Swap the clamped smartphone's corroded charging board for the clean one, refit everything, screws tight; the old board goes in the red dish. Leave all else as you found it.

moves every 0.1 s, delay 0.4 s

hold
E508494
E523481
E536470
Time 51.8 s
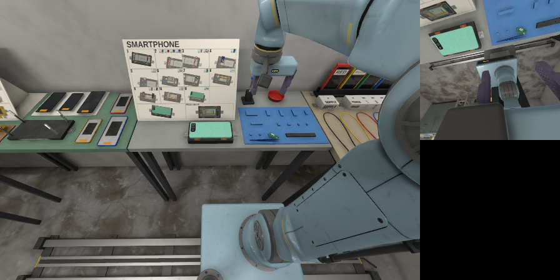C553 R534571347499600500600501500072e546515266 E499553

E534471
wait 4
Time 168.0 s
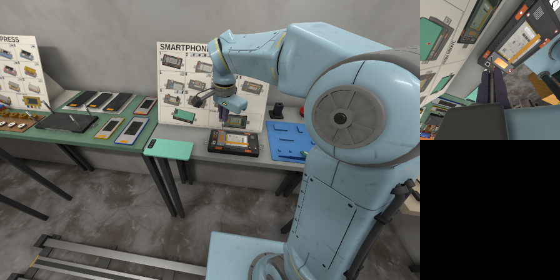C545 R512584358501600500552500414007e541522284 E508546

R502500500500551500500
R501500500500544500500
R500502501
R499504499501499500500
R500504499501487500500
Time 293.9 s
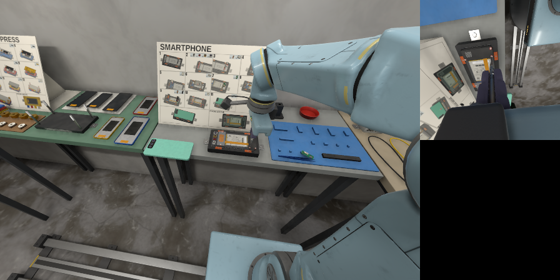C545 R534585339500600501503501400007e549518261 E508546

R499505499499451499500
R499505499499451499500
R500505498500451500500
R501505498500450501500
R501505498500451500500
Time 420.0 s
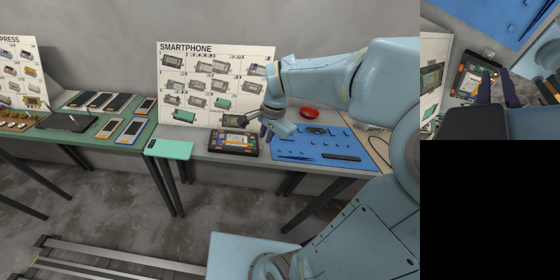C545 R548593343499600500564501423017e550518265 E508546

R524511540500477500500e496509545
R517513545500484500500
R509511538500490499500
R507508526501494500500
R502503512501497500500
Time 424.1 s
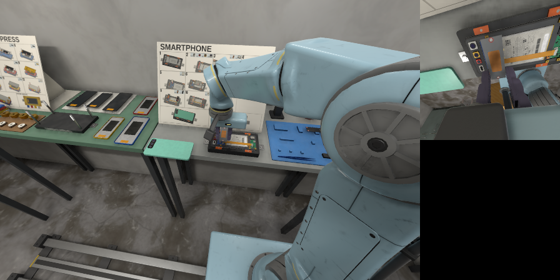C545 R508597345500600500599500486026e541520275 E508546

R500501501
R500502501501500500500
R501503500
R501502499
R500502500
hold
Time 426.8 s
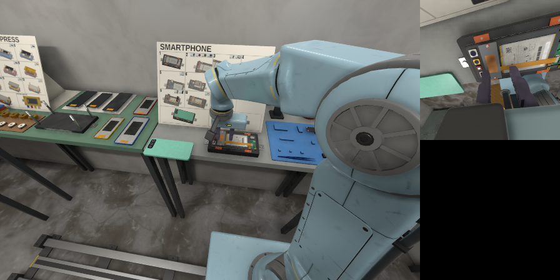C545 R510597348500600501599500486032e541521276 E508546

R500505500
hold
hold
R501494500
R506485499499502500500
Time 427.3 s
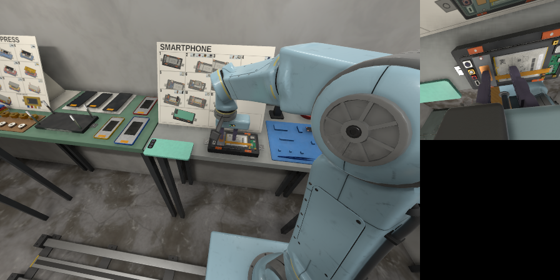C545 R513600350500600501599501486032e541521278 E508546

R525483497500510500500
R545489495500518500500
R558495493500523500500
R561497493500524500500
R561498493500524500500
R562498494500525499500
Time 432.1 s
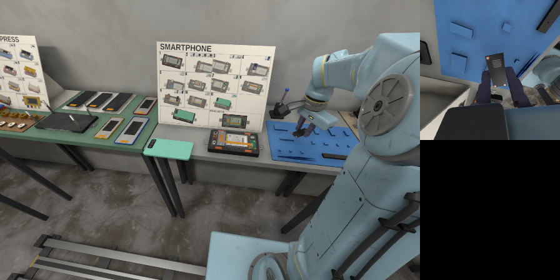C545 R573593350500600501551501414025e552520274 E508546

R455501502500469501500
R458502505499471501500
R462504505500474500500
R474510503500482500500
R487514501500491500500
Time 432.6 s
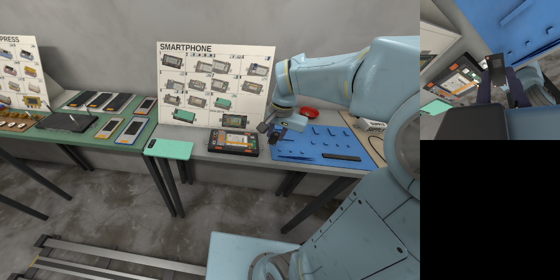C545 R547593346500600501591500458025e550519268 E508546

R495510501500497501500
hold
hold
hold
R501501500
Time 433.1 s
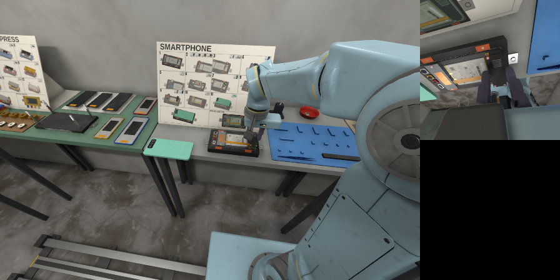C545 R535597347500600500599500486025e547519271 E508546

R501502500500500499500
R501503499
R500503499
R500502500
hold
R500501500
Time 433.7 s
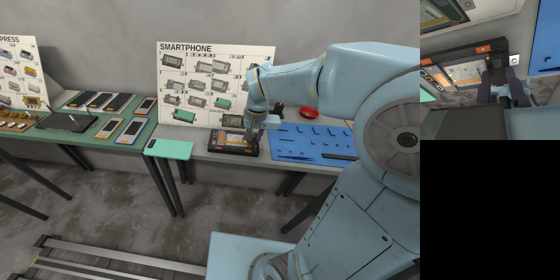C545 R535598347500600500599500486025e547519272 E508546

hold
R500502500
hold
hold
hold
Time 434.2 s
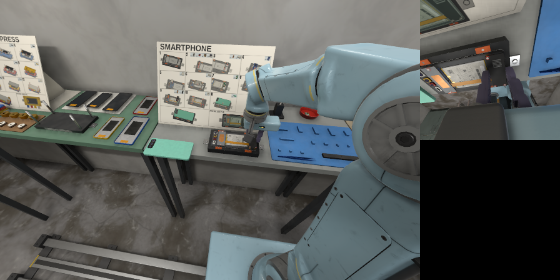C545 R535599347500600500599500486026e547519272 E508546

R500500500500500500503
hold
R500500500500500500506
hold
R500498500
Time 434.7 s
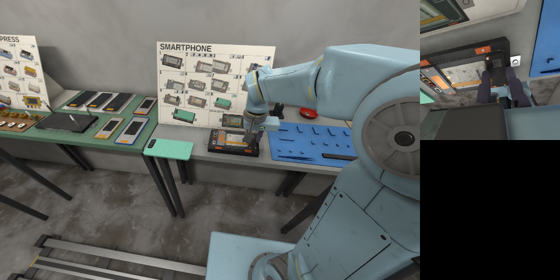C545 R535600347500600500599500486026e547519272 E508546

R500495500
R501493500
R505494499
R510497498
R512501497
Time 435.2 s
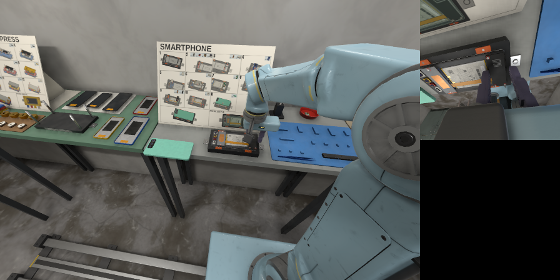C545 R535599347500600500599500486032e547519272 E508546

R509504497
R505506498
R502507500
R500506500
R499504500
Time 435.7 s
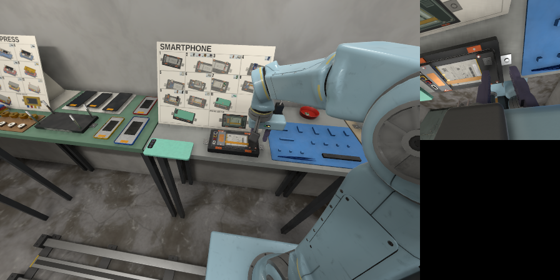C545 R539598346500600500599500486032e548519270 E508546

hold
hold
R500494500
R503482502
R516470508
R530463515
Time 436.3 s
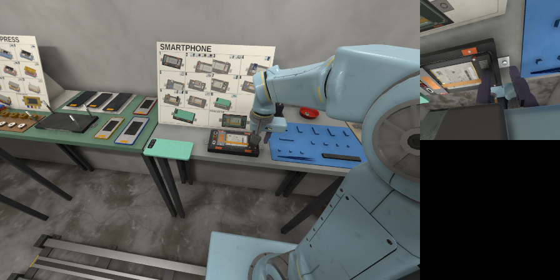C545 R540599346500600500599500486032e548519270 E508546

R540461519
R543461521
R542464528
R538470536
R531480548
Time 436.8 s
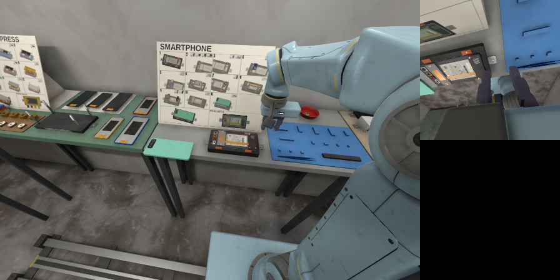C545 R551583351500600500599500486032e550519271 E508546

R522490556
R513499560
R507504556
R503506544
R502505530
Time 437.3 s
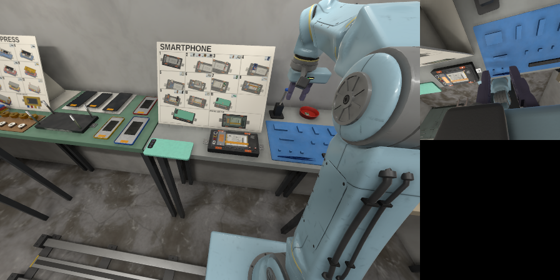C545 R568569370500600500599500486032e551523287 E508546

R502502515
hold
hold
hold
R502504499502500504500e500497497
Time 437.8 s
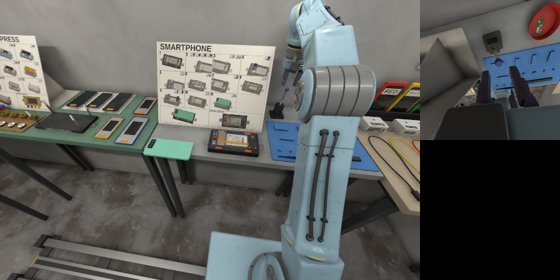C545 R572571393500600500599500486032e555538315 E508546

R504511498503500507500
R504523499502500505500
R500533500501500502485
R499534501
R500530500
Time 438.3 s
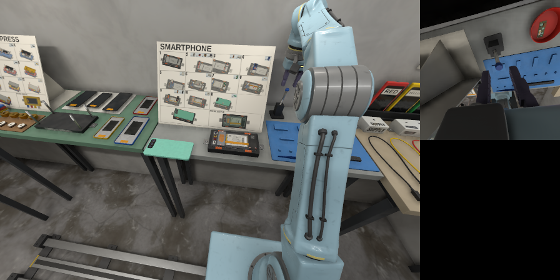C545 R573573393495600503599505486032e555537314 E508546

R500522500
R500513500500500500484
R502506500
R503503500
R502503500
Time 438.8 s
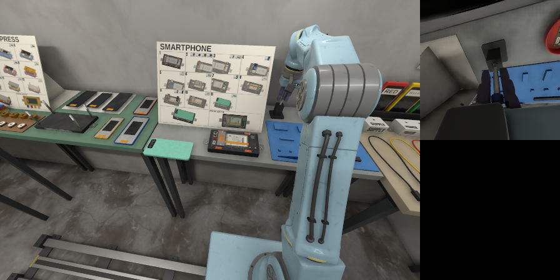C545 R573589393493600503599507486017e555536313 E508546

hold
hold
hold
R501492500
R502480500
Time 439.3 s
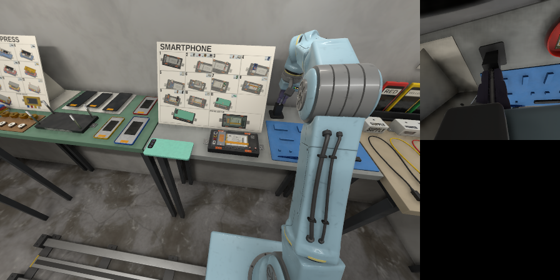C545 R574590393493600504599507486007e555536313 E508546

R503467499
R503462496
R500467482500500499500
R496475467499500498500
R490484452498500497500
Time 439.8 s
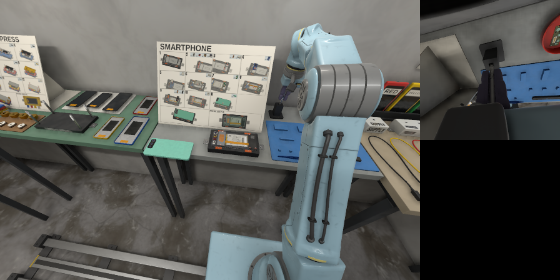C545 R574582393493600504599507486007e556536313 E508546

R485493446498500497500
R476498445498500497500
R467503450498500497500
R457506461
R449509469499500499500
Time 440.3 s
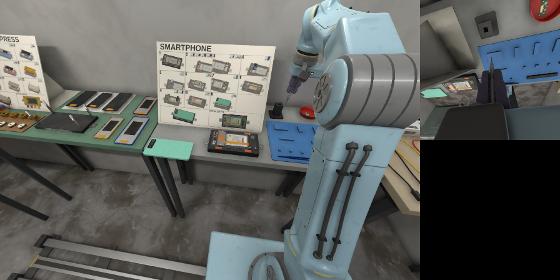C545 R572571377496600502599504486007e554529300 E508546

R444511476
R442512481
R443512484
R442512485
R445511486
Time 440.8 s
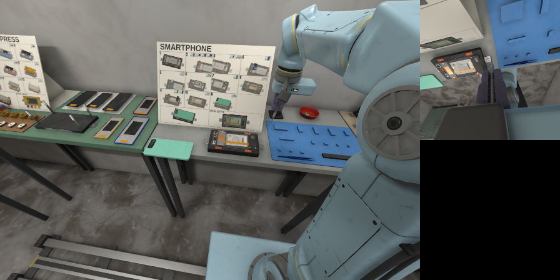C545 R546574353500600500599500485007e549519272 E508546

R449511486
R460509489
R474505493
R487503497
R497501499
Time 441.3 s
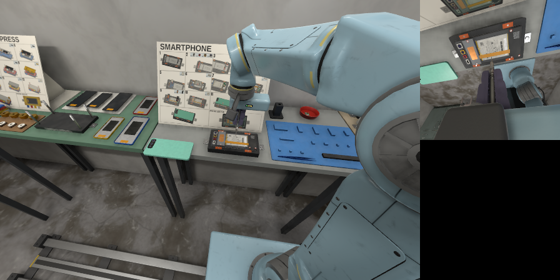C545 R516581345500600500599500485007e545519269 E508546

hold
hold
R501502499501478500500
R501505497501456500500
R501504497501450500500
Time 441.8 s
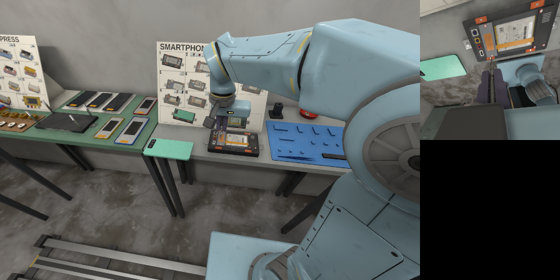C545 R509582343500600500599500485007e543519270 E508546

R501501498500451500500
R500499498500451499500
R501499499500451500500
R501500499500452500500
R502500499500453500500
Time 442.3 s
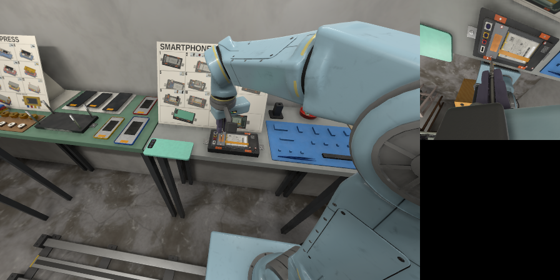C545 R509584342499600501589500545007e544519269 E508546

R501500500500454500500
R502500500500453500500
R501500500500453500500
R501499500500453500500
R501500501499452500500
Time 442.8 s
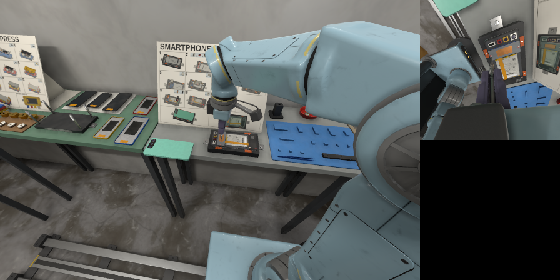C545 R510584341499600501510500599007e545519269 E508546

R502501501499452500500
R501501501500457500500
R500502501500473500500
R500504501
hold
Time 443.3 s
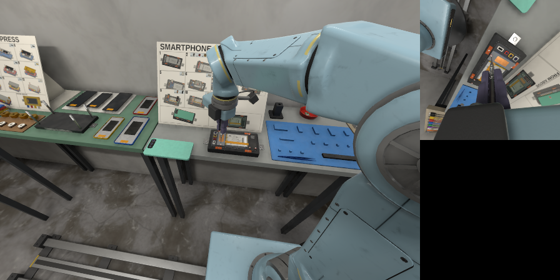C545 R511584341499600500435500576007e545519269 E508546

hold
hold
R501500499
R501499499
hold
hold
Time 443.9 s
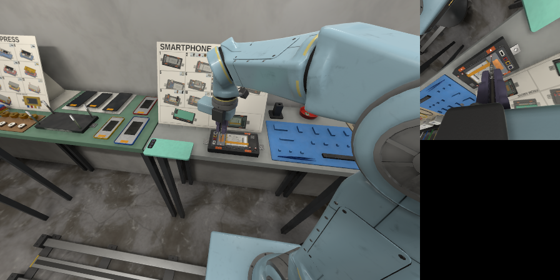C545 R511584342499600500414500551007e545519269 E508546

R500501500500505500500
R499503500500510500500
R499504500500514500500
R499505500500519500500
R499505500500531500500
R499505500500542500500
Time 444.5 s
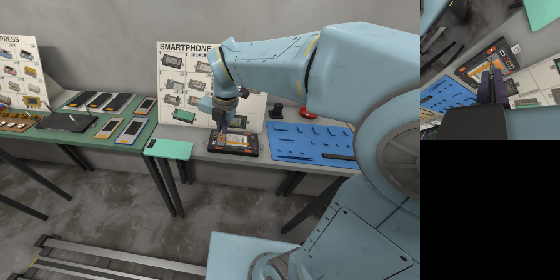C545 R511584341500600499417500555007e545519269 E508546

R498505499501547500500
R498505499501549500500
R498505500500549500500
R498505501499548500500
R498505501500549500500
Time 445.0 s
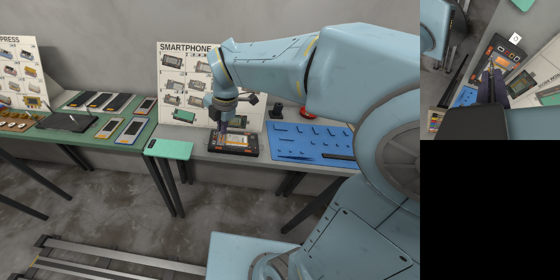C545 R511584341499600500451500587007e545519269 E508546

R498505502500549500500
R498505502500548500500
R499505502500548500500
R499505502501549500500
R499505502500549500500
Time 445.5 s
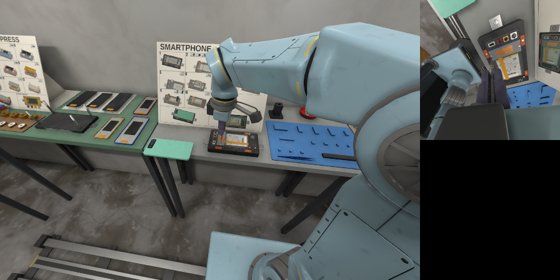C545 R510584341499600501548500588007e544519269 E508546

R499505502500549500500
R500505502500548500500
R500505503500549500500
R500506503500549500500
R501506502500549500500
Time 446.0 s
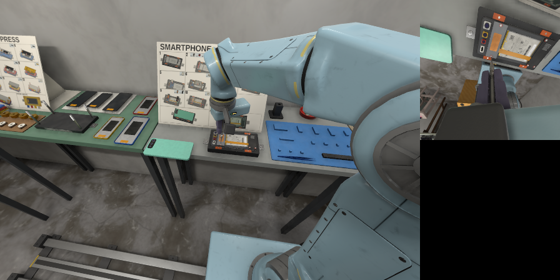C545 R509584342500600501597500524007e544519269 E508546

R501505502501549500500
R501505501501550500500
R502506502500550500500
R502506501500550501500
R502505501501550500500
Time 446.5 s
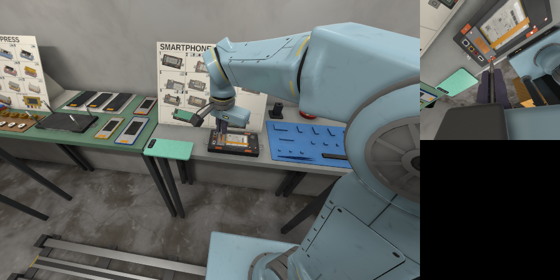C545 R509584343501600501572500431007e543519270 E508546

R502505500501551500500
R502506500500551500500
R502505500500549500500
R501504500500549499500
R501503500500550499500
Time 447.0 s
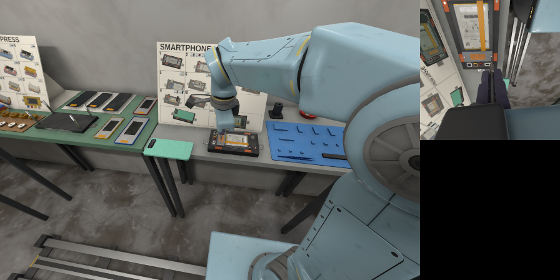C545 R510584343501600500486500401007e543519270 E508546

R500501498501536500500
R497501497501515500500
R496500497500503500500
hold
hold
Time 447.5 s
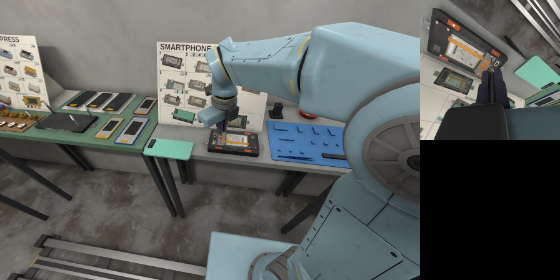C545 R511584342500600499413500451007e544519269 E508546

hold
R502499502500480500500
R503498504500460500500
R502498503500452500500
R501499502499451500500
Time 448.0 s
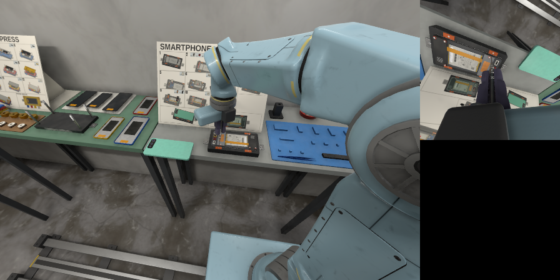C545 R510584341500600499410500456007e543519269 E508546

R499500501499450499500
R498500500500450499500
R498500500500450500500
R499500501499450500500
R498500500499451500500
